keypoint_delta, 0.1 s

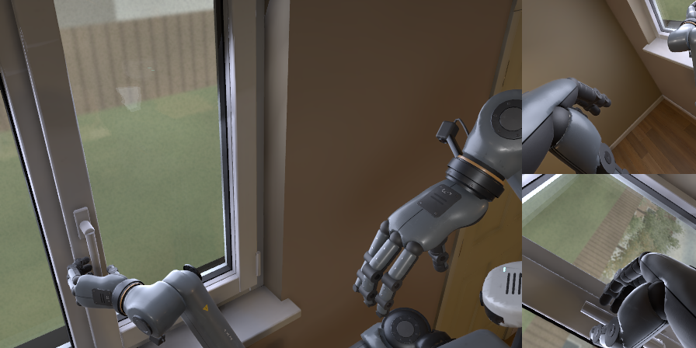R -334 653 755, -29 15 95, -96 -1 -29, 26, tips 18 20 124, 25 62 124, 6 63 123, -14 64 120. L 183 409 468, 0 100 0, 91 0 42, 96, tips 17 13 122, 29 -106 124, 6 -107 125, -18 -107 121. Camera 2280, 0 49 87, 100 0 0

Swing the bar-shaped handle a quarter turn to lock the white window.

R514496471527501509474500493t499489500i502520501m500519501r498518500 L501500499500500500500500499
